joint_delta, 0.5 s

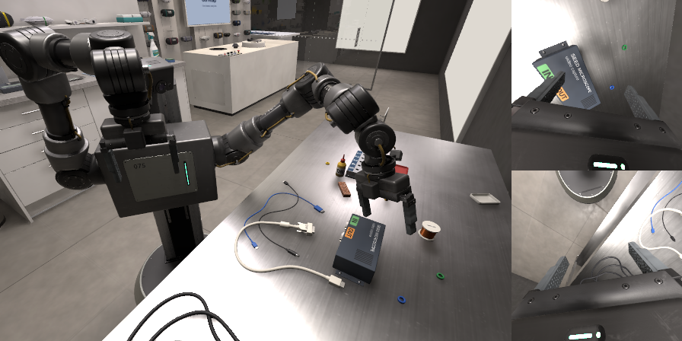R joints 168 -6 -127 84 -44 81 -171, 387 1 243, 0 0 -100, 0 100 0, 110. L joints -27 141 29 83 -71 25 38, 568 526 119, 33 21 -92, 92 13 36, 110. Torso joints 463. Base. Camera 896 91 544, -80 25 -54, 30 96 0

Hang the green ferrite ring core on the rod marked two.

L395467547424575326091500 B500500500
